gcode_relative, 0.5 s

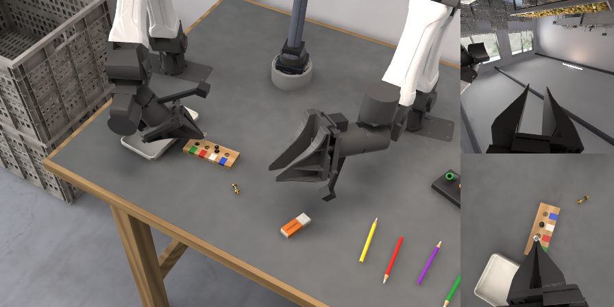R 304 -118 51, -16 47 -87, 93 37 3, 1. L 452 104 183, 62 -78 13, 75 63 21, 30. Camera 1032 262 902, -61 -26 -75, -36 93 -3

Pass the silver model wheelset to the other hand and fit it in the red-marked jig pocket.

T1 G91 G1 X0.0 Y0.0 Z0.0 A0.0 B0.0 C0.0 S0.0
T2 G91 G1 X21.6 Y16.1 Z4.5 A-0.5 B-0.3 C2.2 S29.8
